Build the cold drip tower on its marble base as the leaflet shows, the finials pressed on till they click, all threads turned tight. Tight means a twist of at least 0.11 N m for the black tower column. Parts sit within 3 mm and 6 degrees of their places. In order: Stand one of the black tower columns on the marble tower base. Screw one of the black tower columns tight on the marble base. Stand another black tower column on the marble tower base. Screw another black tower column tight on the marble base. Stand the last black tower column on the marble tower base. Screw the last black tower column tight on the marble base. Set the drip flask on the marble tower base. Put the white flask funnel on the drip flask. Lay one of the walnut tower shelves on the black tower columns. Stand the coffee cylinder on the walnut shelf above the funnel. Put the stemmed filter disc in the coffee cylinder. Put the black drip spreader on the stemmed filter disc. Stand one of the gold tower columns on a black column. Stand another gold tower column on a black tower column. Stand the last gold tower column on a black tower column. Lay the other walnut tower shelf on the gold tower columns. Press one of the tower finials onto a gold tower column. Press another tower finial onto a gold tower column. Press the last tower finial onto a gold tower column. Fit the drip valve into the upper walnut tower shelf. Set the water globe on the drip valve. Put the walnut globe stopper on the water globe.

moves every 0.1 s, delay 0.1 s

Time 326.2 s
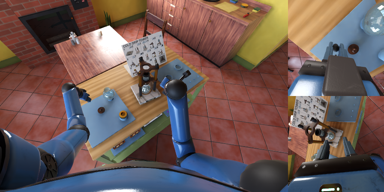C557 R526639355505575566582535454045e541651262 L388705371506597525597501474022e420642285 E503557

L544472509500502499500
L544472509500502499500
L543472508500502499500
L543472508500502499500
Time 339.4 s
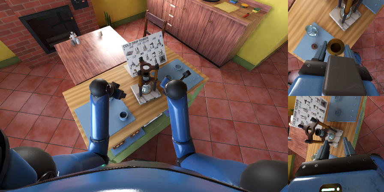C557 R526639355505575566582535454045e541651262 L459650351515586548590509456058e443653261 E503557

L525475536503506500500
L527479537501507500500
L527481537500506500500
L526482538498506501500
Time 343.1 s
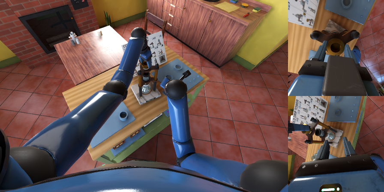C557 R526639355505575566582535454045e541651262 L496649407518597519572500430058e464607321 E503557

L500504499
L500504499
L500504500
L500504500
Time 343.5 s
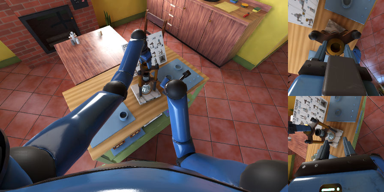C557 R526639355505575566582535454045e541651262 L496651407518597519572500430058e464608320 E503557

L500504499
hold
L500500499
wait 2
L500501500500500500513
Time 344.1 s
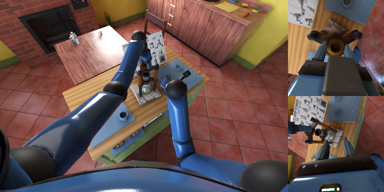C557 R526639355505575566582535454045e541651262 L496652407518597519572500430058e463608320 E503557

hold
hold
hold
hold
hold
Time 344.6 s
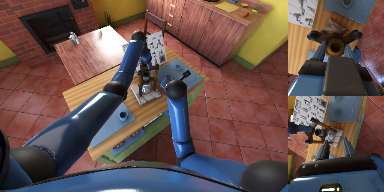C557 R526639355505575566582535454045e541651262 L496652407518597518572500430071e463608320 E503557

L500496500
L499484499
L498472499
L492464498
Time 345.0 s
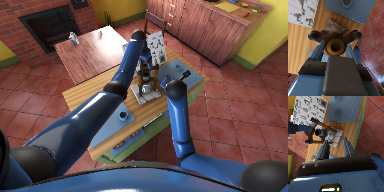C557 R526639355505575566582535454045e541651262 L496650407518597519572500430071e463608321 E503557

L484465496
L471480492
L459497489
L453511488
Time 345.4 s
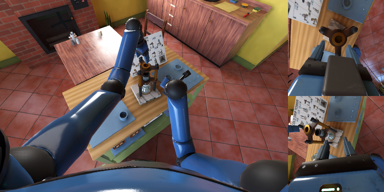C557 R526639355505575566582535454045e541651262 L486636404518596519572500430071e457611320 E503557

L452519488
L453522488
L453522488
L453521487
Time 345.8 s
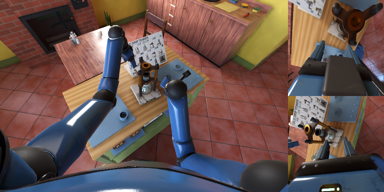C557 R526639355505575566582535454045e542651262 L466645399519596519572500430071e447621314 E503557

L453521487
L453521487
L453522488
L455525489
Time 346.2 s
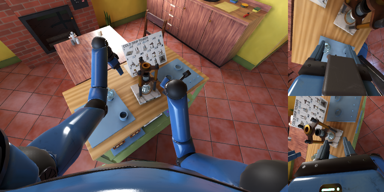C557 R526639355505575566582535454045e541651262 L447653394519596519572500430071e439627309 E503557

L458529489
L463534490
L470540492
L480545494
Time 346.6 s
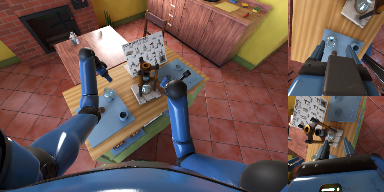C557 R526639355505575566582535454045e541651262 L427668388519596519572500430071e430633301 E503557

L489546497
L495539499
L499528499
L500514500
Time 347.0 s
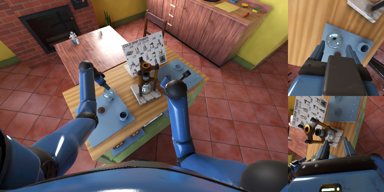C557 R526639355505575566582535454045e541651262 L422686387519597518572499430071e429635299 E503557

hold
hold
hold
hold
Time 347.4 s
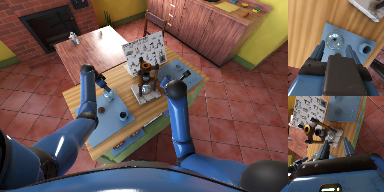C557 R526639355505575566582535454045e541651262 L422689387518597519572500430071e429636298 E503557

L501502500500500500497
L501511500
L501519501
L501520501
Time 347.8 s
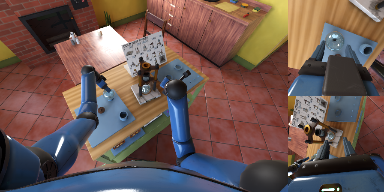C557 R526639355505575566582535454045e541651262 L422693387518597518572500430068e429636298 E503557

L501517501
L500510500
L500503500501500501500
hold
